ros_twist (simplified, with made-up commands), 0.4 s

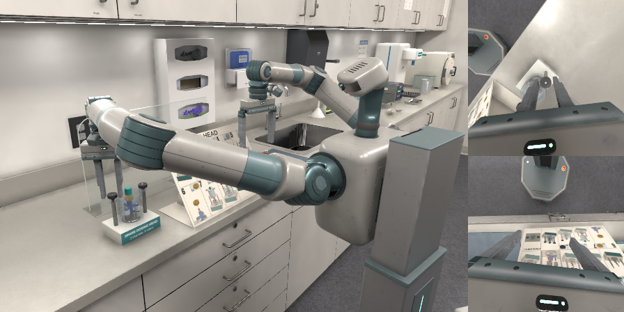R 435 79 235, 0 0 -100, 0 100 0, 128. L 513 599 156, 0 0 -100, 49 87 0, 37. Base. Camera -454 902 615, 73 -59 -34, -63 -78 0

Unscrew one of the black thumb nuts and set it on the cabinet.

right_twist: {linear: {x: 0.000, y: 0.000, z: 0.000}, angular: {x: 0.00, y: 0.00, z: 0.00}}
right_gripper: {position: 0.128}
left_twist: {linear: {x: 0.000, y: -0.002, z: 0.000}, angular: {x: 0.00, y: 0.00, z: -2.07}}
left_gripper: {position: 0.037}
cmd_vel: {linear: {x: 0.000, y: 0.000}, angular: {z: 0.000}}
